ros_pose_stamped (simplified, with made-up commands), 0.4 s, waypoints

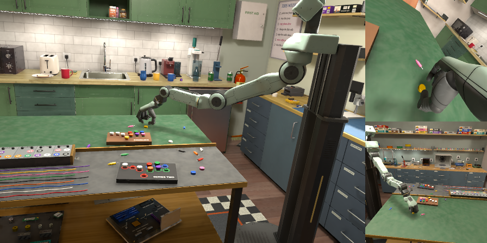R 825 -335 24, 0 0 -100, 91 -40 0, 17, tips 22 31 129, 23 82 130, 7 52 89, -14 48 79. Base. Camera 613 1391 630, -1 -95 -31, -100 -1 7
pose: {position: {x: 0.8246, y: -0.3353, z: 0.0237}, orientation: {x: -0.838, y: -0.546, z: 0.000, w: 0.002}}
gripper: {position: 0.0173}
thumb: {thumb_x: 0.0222, thumb_y: 0.0306, thumb_z: 0.1289}
index: {index_x: 0.0228, index_y: 0.0819, index_z: 0.1305}
middle: {middle_x: 0.0074, middle_y: 0.0521, middle_z: 0.0891}
ring: {ring_x: -0.0135, ring_y: 0.0483, ring_z: 0.0793}
base: {forward: 0.0000, left: 0.0000, turn_left: 0.000}

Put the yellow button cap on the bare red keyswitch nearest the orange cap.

pose: {position: {x: 0.8246, y: -0.3353, z: 0.0087}, orientation: {x: -0.838, y: -0.545, z: 0.001, w: -0.001}}
gripper: {position: 0.0171}
thumb: {thumb_x: 0.0222, thumb_y: 0.0309, thumb_z: 0.1288}
index: {index_x: 0.0227, index_y: 0.0809, index_z: 0.1304}
middle: {middle_x: 0.0074, middle_y: 0.0522, middle_z: 0.0893}
ring: {ring_x: -0.0136, ring_y: 0.0483, ring_z: 0.0789}
